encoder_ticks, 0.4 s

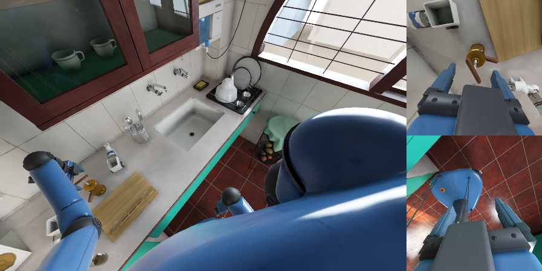R joints -3 -42 124 0 -83 3, 174 -211 852, -1 0 -100, 0 -100 0, 94. L joints 17 32 76 0 -103 -119, 612 377 1000, 8 2 -100, -98 21 -7, 84. Torso joints 786. Base. Camera 95 -35 1703, 52 -29 -80, -48 -88 0
2014,1571,3461,2047,1109,2083,94,2240,2412,2909,2047,875,695,84,786,0,0,2048

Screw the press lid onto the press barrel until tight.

2013,1572,3460,2047,1109,2083,94,2241,2382,3037,2050,815,695,84,786,0,0,2048
